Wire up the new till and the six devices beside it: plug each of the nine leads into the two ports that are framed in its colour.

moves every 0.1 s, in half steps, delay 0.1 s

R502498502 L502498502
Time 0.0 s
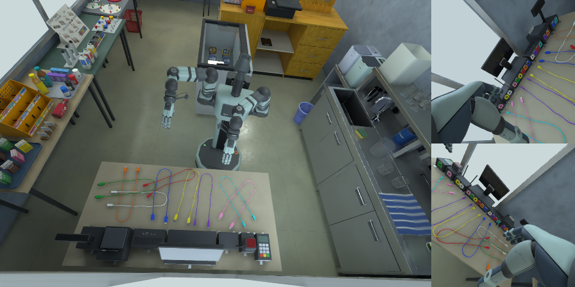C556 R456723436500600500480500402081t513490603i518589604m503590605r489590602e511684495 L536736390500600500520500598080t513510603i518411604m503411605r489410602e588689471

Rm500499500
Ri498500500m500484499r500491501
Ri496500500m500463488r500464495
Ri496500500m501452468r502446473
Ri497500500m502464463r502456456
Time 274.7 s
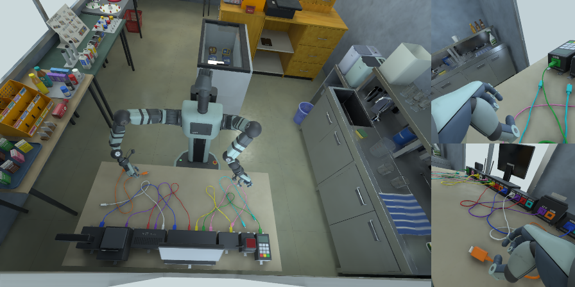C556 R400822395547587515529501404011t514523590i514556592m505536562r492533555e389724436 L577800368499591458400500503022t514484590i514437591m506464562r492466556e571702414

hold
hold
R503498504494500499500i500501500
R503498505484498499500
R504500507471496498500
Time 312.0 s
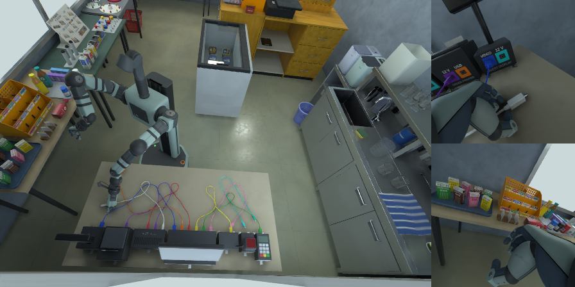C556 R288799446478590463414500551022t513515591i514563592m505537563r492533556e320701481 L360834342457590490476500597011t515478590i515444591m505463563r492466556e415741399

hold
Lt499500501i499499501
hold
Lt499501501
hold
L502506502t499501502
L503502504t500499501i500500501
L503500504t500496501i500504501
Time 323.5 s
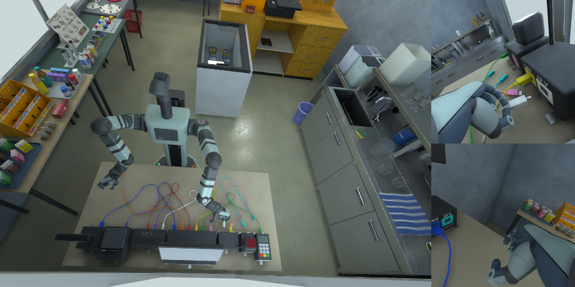C556 R367799357498591458400500504022t513515591i514563592m505537563r492533556e378701403 L547824319508593463401502483000t514470591i517456592m505462553r491464547e518736380

L494498481498494500500
L497498486498496500500
L498498492
L501498494
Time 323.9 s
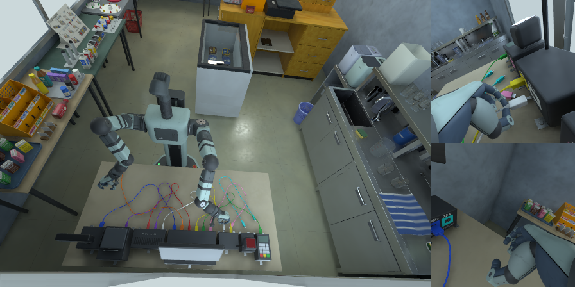C556 R366799357498591458400500504022t513515591i514563592m505537563r492533556e378701403 L546824315509592462402501479000t514470591i517456592m505462553r491464547e515739379

L501498494
L499498494496508501500
L499498494494518499500
L499498494492522500500t502494497i500506496
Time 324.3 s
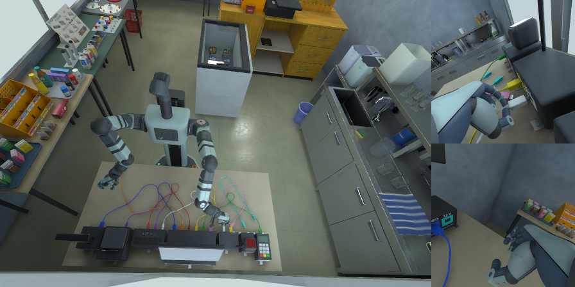C556 R366799357498591458400500504022t513515591i514563592m505537563r492533556e378701403 L546824314508591460401501483000t513470591i517456592m505462553r491464547e517738379

L498498492492520502500t502493496i500507495
L498498492496514501500t502492496i500508495
L497496495498506500500t502491496i501509494
Lt503490496i501510494m500500499
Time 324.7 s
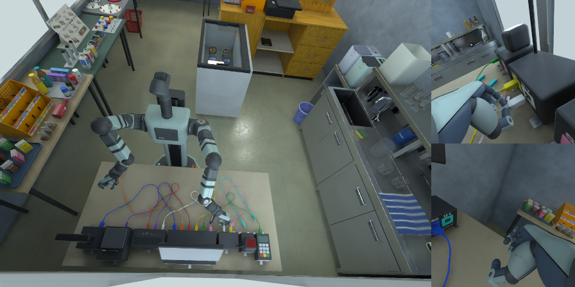C556 R367799357498590457400500504022t513515591i514563592m505537563r492533556e378702403 L546824313503590457400501495000t513470590i518456592m505462553r491464547e520735381

Lt502490495
Li501511493
L497496495t503488494i502512492
L496496491t504487493i503514491
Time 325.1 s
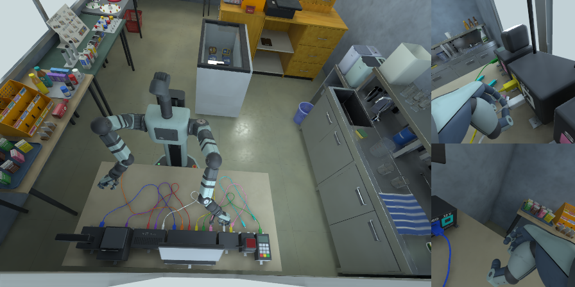C556 R367799357498591458400500504022t513515591i514563592m505537563r492533556e378702403 L546824313502590456400500495000t512469590i516456592m505462552r491464547e520735381

L493496487t504486493
L493496485
L493496485
L492494481
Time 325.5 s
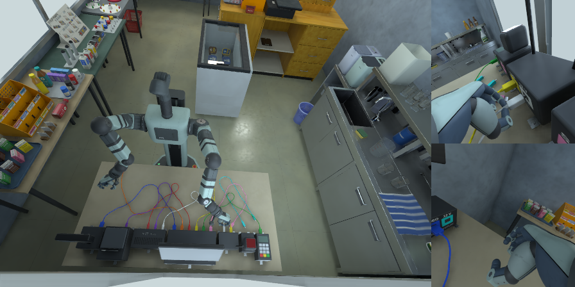C556 R367799357498590457400500504022t513515591i514563592m505537563r492533556e378702403 L546824312503590457400500495000t512469590i516456592m505462552r491464547e519736380

L492494479
L491496477
L492498479
hold
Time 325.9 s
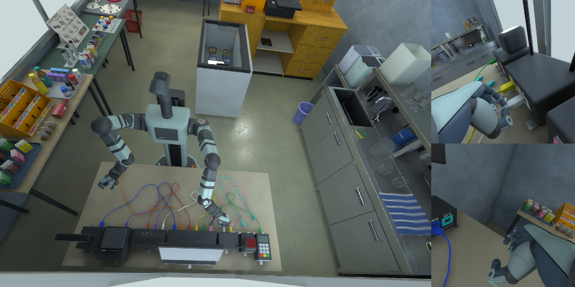C556 R367799357498590457400500504022t513515591i514563592m505537563r492533556e378702403 L546824311503590457400500494000t512469590i516456592m505462552r491464547e518738380

hold
hold
L494496493
L498498502i503514491
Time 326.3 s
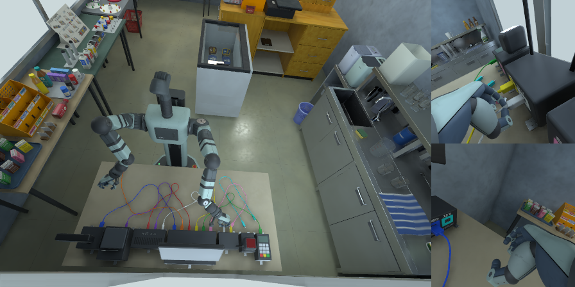C556 R367799357498590457400500504022t513515591i514563592m505537563r492533556e378702403 L546824311503590457400500494000t512469590i516456592m505462552r491464547e519737380

L498498502t504491495i502509494m500500502r501500501
Lt503500499i500499498m500501504r501502505
Lt502505500i499491499m500501508r501502506
Lt502506501i499491500m500501505r500501505
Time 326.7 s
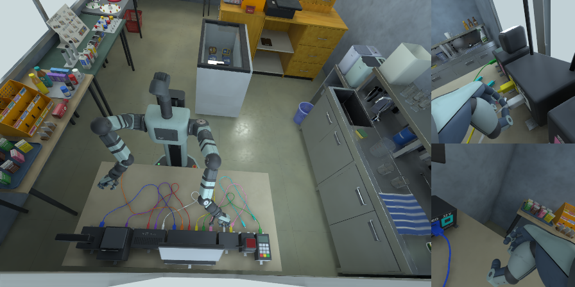C556 R366799357498591458400500504022t513515591i514563592m505537563r492533556e378701403 L546824311502590456400500495000t513469590i516454592m505463555r492465550e519736380

Lt501507501i499491500r500500504
Li499497500m500500502
Lt500502500m500500503
Rt500502500i500498500 L501496504t500499500i500501500
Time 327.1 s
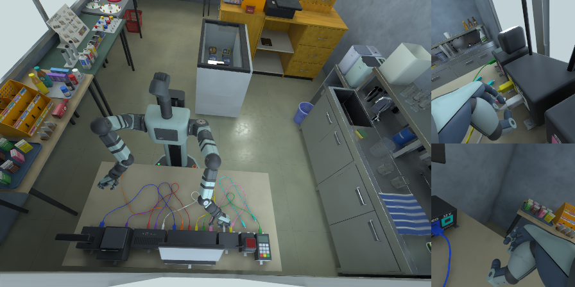C556 R366799357498591458400500504022t513515591i514563592m505537563r492533556e378701403 L546824311502590456400500495009t515476591i515445591m505464560r492466555e519736380

R500500502500492500500t501505500i501495500 L501492506
R502500502500484500500 L500484508
R504502499500472500500i501496500 L497470517
R504502497498460498500t500502500i500498500 L497458527
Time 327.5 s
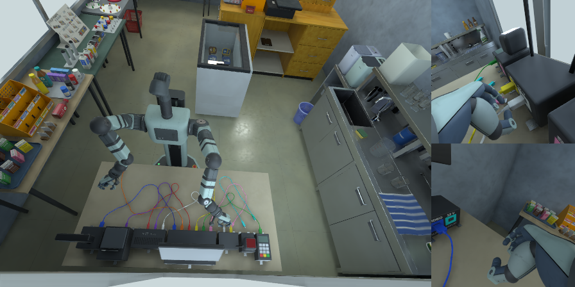C556 R367799356502591458400500495016t514519591i514559592m505537563r492533556e376701404 L546822312502590456400500495008t515475590i515446591m505464562r492466555e521733381

R505502497498448498500 L492448540
R505502497498440498500t500501499i500496498m500500499r500500499 L485444554500502500500t500503500i500498500
R505502497498438498500t500499500i500499500m499500500r500501500 L474450563t499506500i499494500
R507504494498438500500t500501500i500498500m500500499 L463458569502502500500t499509500i499491500
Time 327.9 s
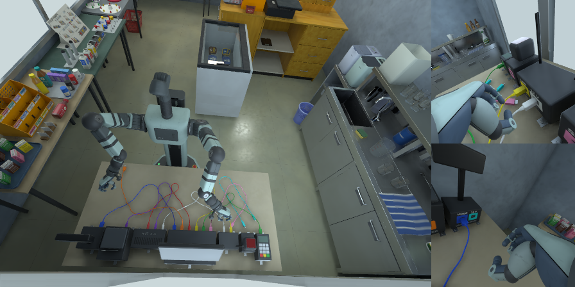C556 R369800355520590461411500455012t514521590i514556591m505537562r492534555e357702414 L544811321502590456400500496009t515476590i515445591m505464562r492466555e525720388

R509504494500438500500i500502501m500500501 L454468573502504500500i499493500e507462525
R509504494500438500500t500501500 L448476572502506500500e500468520
R509504492498436500500r500499500 L446480573502506500500
R509504492498436500500e434570557 L446480575502504502500
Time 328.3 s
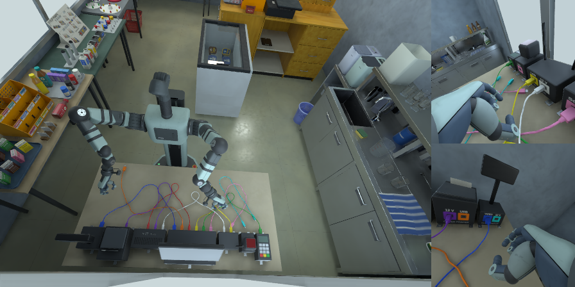C556 R371801354534590472436501423012t514522590i514557592m505537563r492534556e339711426 L534805335501590456400500499021t514484590i513437591m505464562r492466555e525713392

R511502494500436500500 L450482565502504502500e462462516
R513502493500436500500m500500499 L458486556502504500500e454464514
R512504491498438498500 L474490540e471478510
R512506491500438498500 L485494526500502500500e487490505
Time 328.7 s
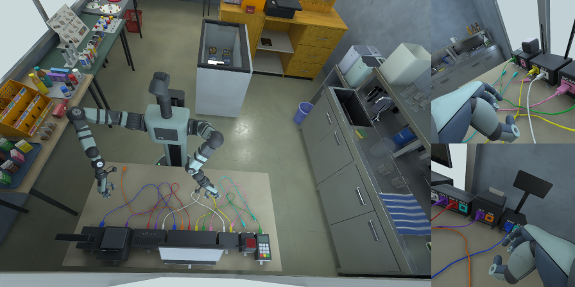C556 R374803352544589494485500401013t514522590i515557592m505537563r492533556e329724434 L522800350499590457400501503021t514484590i513437591m505464562r492466555e517704397

R515502493500438500500 L494498511
R515502493500436500500 L501500504
R515504493500438500500
R515504495500438498500
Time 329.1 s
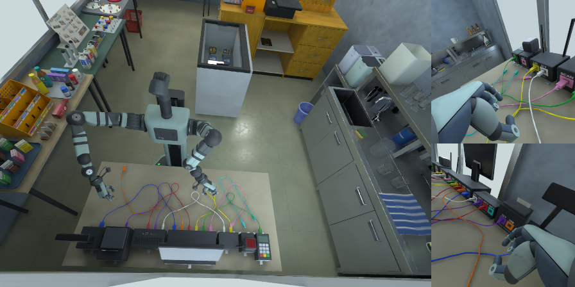C556 R376804351543589515533500405013t514522590i515557592m505537562r492533556e333724424 L521800352499590457400501503021t514484590i513437591m505464562r492466555e516703397

R515504495500438498500
R517504494500438500500
R517504494502438500500
R517502494502440500500
